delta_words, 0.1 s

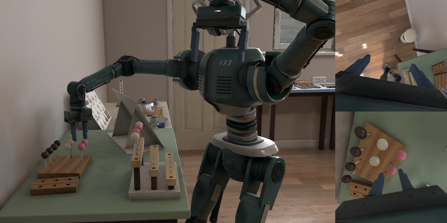R -383 430 1526, 0 100 0, 75 0 67, 40. L 121 59 918, -11 98 -18, -88 -1 47, 110. Base. Camera 567, 0 21 98, 100 2 0

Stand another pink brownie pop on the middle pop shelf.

R right 1 down 11 near 1 tipaway 0 L right 0 B500500500
